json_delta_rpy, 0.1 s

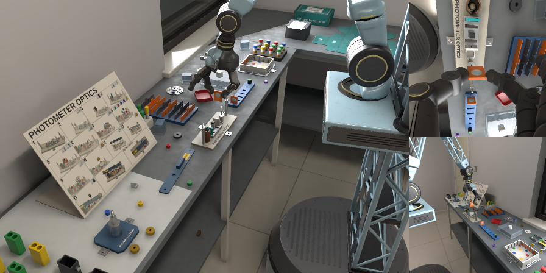R 552 12 166, 14 -3 -99, 97 -17 14, 25, tips 0 -26 175, 30 96 176, 0 22 177, -30 99 175. Base. Camera 255 1297 888, 22 -79 -58, -97 -25 -1

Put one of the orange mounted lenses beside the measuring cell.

{"arm": {"position": {"x": 2.2, "y": 13.6, "z": -3.1}, "grip": 0.07}}
